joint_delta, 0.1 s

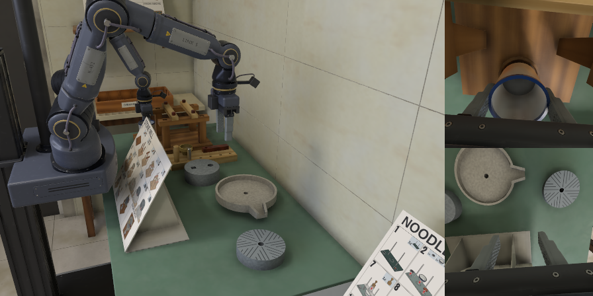R joints 14 21 7 90 -24 68 2, 471 -328 323, 0 0 -100, 0 -100 0, 59. L joints 36 33 6 118 -50 27 13, 350 368 103, 0 0 -100, 0 -100 0, 74. Torso joints 584. Base. Camera 114 -1280 726, 32 86 -41, 94 -34 1

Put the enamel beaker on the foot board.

R500501500499500500500500 L489505487502485487516494 B500500500
